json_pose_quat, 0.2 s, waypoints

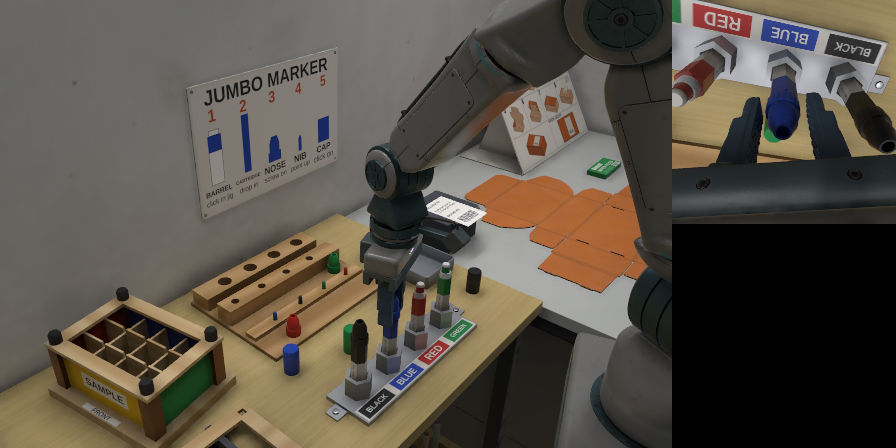R 424 -15 108, 0 0 -100, 1 100 0, 33. Camera 204 667 652, 36 -79 -49, -91 -41 0
{"arm": {"position": [0.424, -0.015, 0.108], "rotation": [0.001, 0.007, 1.000, 0.002], "gripper": 0.033}}

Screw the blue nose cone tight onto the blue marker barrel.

{"arm": {"position": [0.423, -0.016, 0.110], "rotation": [0.000, -0.244, 0.970, 0.002]}}
